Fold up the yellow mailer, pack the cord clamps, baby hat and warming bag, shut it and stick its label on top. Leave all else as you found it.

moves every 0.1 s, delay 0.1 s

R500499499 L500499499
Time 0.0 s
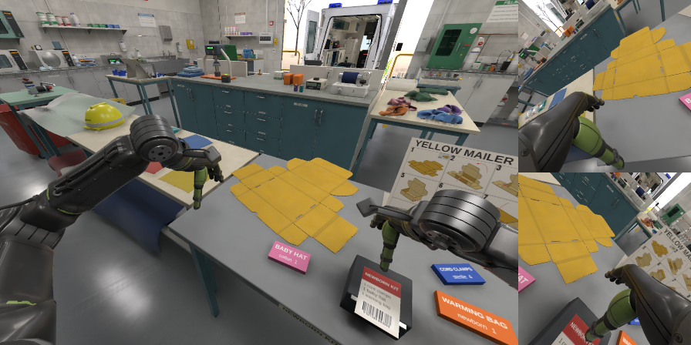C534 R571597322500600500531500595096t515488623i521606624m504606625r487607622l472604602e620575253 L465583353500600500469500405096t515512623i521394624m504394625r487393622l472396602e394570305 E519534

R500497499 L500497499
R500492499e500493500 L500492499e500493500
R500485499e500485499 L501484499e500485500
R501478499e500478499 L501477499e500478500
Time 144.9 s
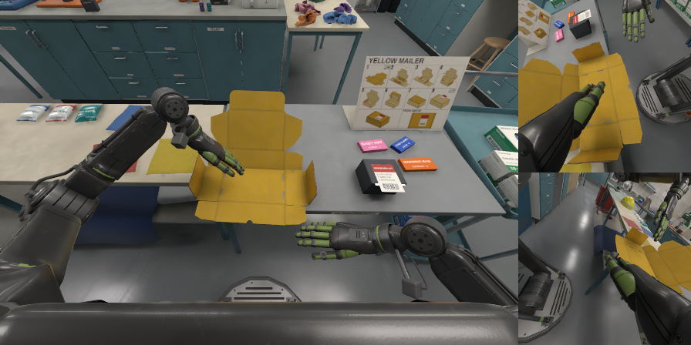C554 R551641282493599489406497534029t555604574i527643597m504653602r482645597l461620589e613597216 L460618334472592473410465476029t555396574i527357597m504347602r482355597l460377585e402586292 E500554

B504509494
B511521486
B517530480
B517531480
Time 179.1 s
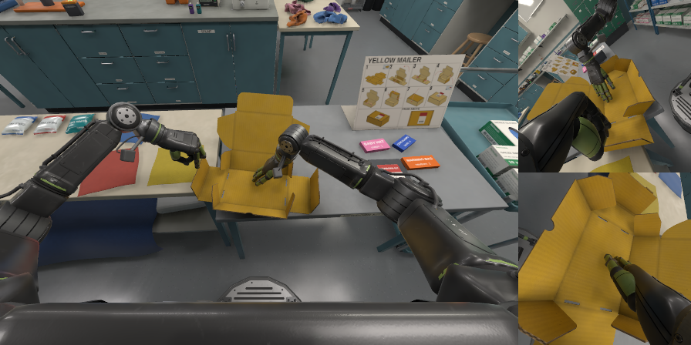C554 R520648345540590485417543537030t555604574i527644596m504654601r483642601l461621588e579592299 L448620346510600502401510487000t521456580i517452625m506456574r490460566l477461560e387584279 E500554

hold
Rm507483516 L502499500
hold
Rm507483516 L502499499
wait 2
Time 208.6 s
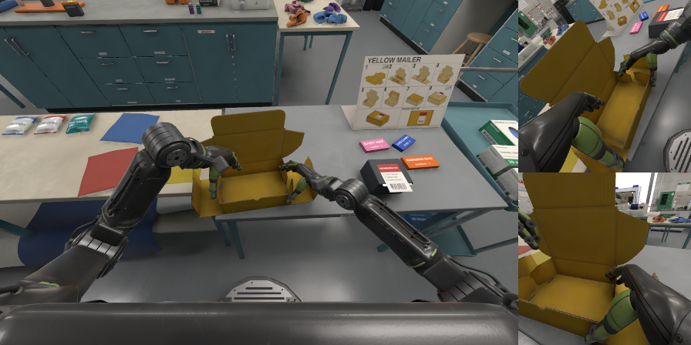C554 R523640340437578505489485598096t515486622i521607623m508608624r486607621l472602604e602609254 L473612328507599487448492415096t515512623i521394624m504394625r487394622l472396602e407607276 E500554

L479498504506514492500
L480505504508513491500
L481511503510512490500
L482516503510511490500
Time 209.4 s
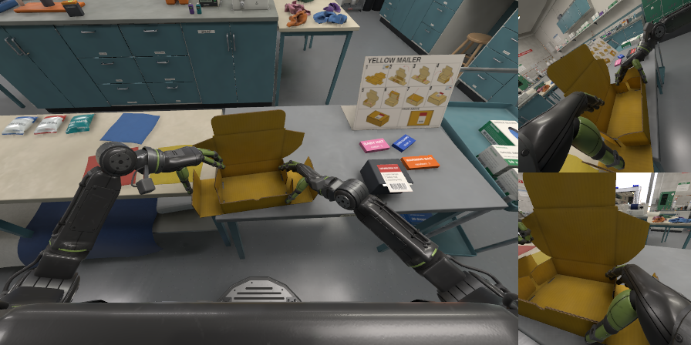C554 R523640340437578505489485598096t515486622i521607623m508608624r486607621l472602604e603609254 L457620333533594506424530442096t515512623i521394624m504394625r487394622l472396602e396609253 E500554

L483518503511511490500
L483519504511511490500
L483519505511511489500
L483518504511511489500
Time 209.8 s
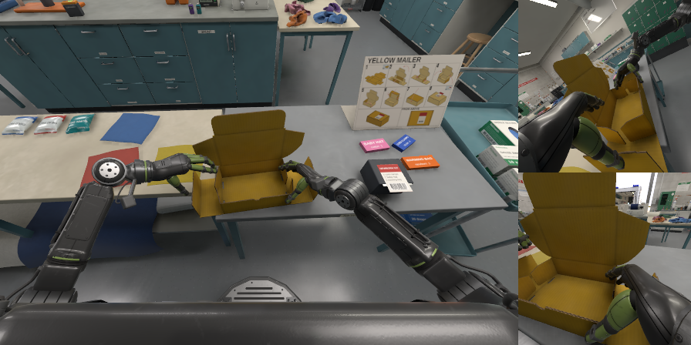C554 R523640340437578505489485598096t515486622i521607623m508608624r486607621l472602604e603609254 L450628335548586514423550460096t515512623i521394624m504394625r487394622l472396602e399612249 E500554

L483518504512511490500
L487514504510508492500
L494507502
hold
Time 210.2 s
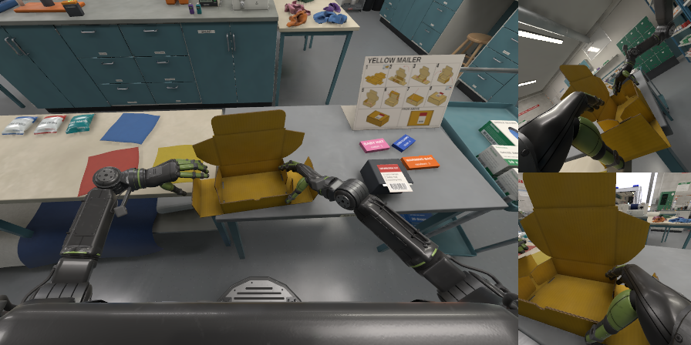C554 R523640340437578505489485598096t515486622i521607623m508608624r486607621l472602604e603609254 L445635337562576519427565478096t515512623i521394624m504394625r487394622l472396602e403614253 E500554

hold
hold
hold
L501499499
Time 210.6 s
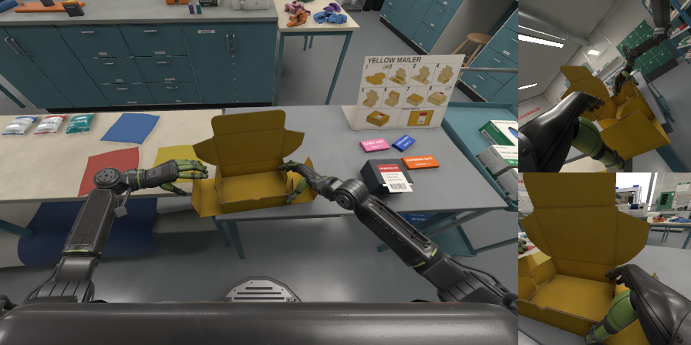C554 R523640340437578505489485598096t515486622i521607623m508608624r486607621l472602604e603609254 L445635337561577519427564478096t515512623i521394624m504394625r487394622l472396602e402614253 E500554

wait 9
R499502499499500500500t501500500i500501500m498500500r502497501l500501500
R498503499500500500500t500499500m498501500r502500500l500503498
R497503499t500492496i500510494m498509495r502511494l500512491
R497503499t503493496i500505496m498506497r501507497l501506496
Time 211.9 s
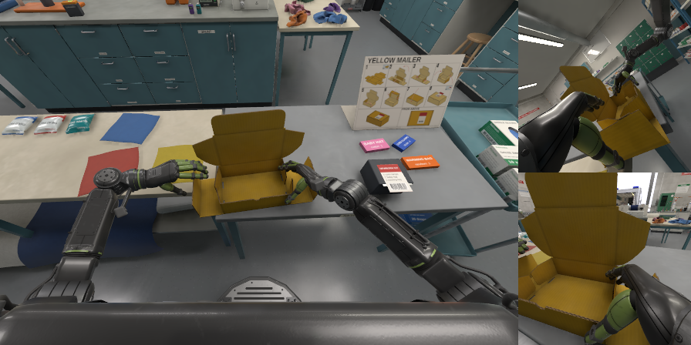C554 R522641340438578506489484598096t515482621i521610622m508611623r486610619l472604602e602610254 L445635337561577519427564478096t515512623i521394624m504394625r487394622l472396602e402614253 E500554

R497503500500500501500t500488492i500513491m497513491r502513492l499514489
R498502500501500501500t499487490i500512491m496511491r502510493
Rt498489490i500508493m496511490r503509493
Rt496494493m495506494r503509492l499505495
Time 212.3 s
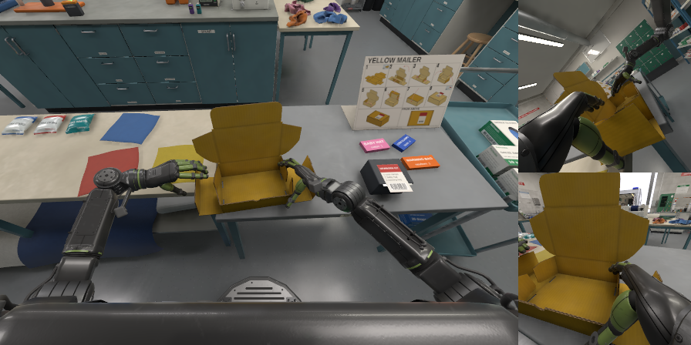C554 R521642340437577506489483598096t516466609i521624613m507626612r486624610l472617592e601610254 L445635336561577519427564478096t515512623i521394624m504394625r487394622l472396602e402614252 E500554

Rt497498496m494503496
R500499499t499505503i500497502m497499500r502495504l500499501
Rt501507506m499497503r501491508
Rt501507506i500497502
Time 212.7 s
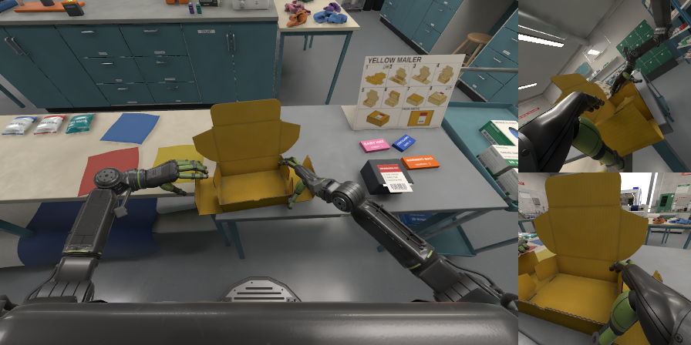C554 R521641340437577506489483598096t514467609i521621614m505626610r486626609l471617592e601610254 L445635336561577519427564478096t515512623i521394624m504394625r487394622l472396602e402614252 E500554

Rt501505504
hold
Rm499500500r501495503l500499501
Rt500502502i500499501
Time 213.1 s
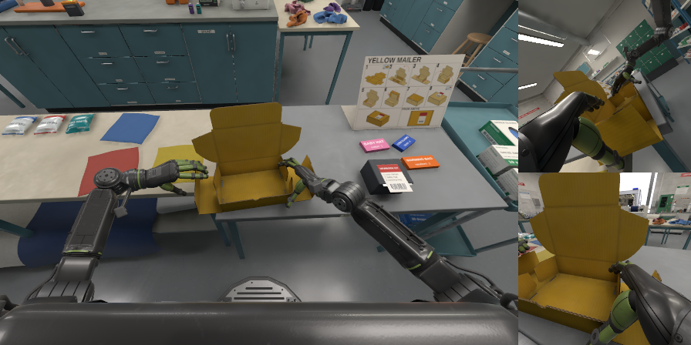C554 R521641340437577507489483598096t515471612i521620614m506624613r486624611l472616593e601610253 L445635336561577519427564478096t515512623i521394624m504394625r487394622l472396602e402614252 E500554

hold
hold
Rt500502501i500499501m498500500r501495503l500499501 L507509499501499497500
Rt500503501i500498501m498499501r501494503 L518526499502497494500
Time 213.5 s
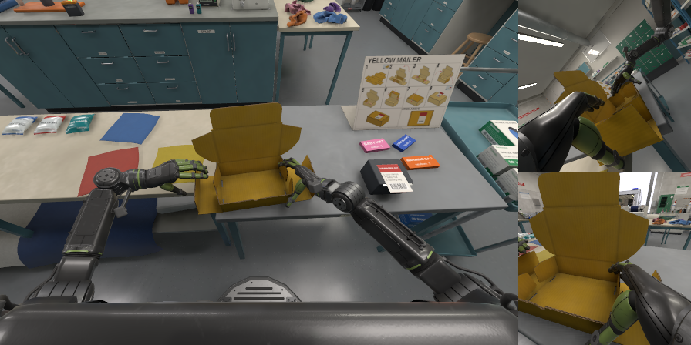C554 R521641340437577507489483598096t515473614i521619615m506624613r486623612l472615594e601610253 L446636337563576519428566478096t515512623i521394624m504394625r487394622l472396602e404615252 E500554

Rt500504502i500497502m498498502r501493504l500497502 L523529500502497493500
Rt500503502i500496502m498498502r502493504l500497502 L520517501502498494500
Rt499501501i500498502r502493504l500498502 L515505501
Rm498500501 L511498501501500499500
